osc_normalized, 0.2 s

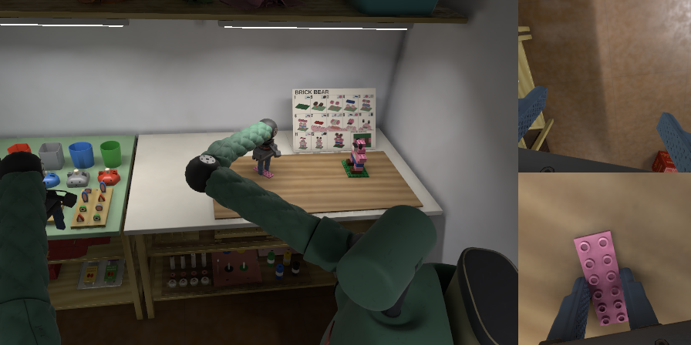R 461 -911 22, 0 0 -100, 52 85 1, 31. L 865 -52 326, 0 0 -100, 0 100 0, 110. Base. Camera 268 564 1071, 12 -81 -58, -98 -18 6

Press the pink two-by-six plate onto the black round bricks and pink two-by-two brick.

[0.002, 0.000, -0.002, 0.000, 0.000, 0.000, 1.00, 0.000, 0.000, 0.000, 0.000, 0.000, 0.000, -1.00, 0.000, 0.000, 0.000]
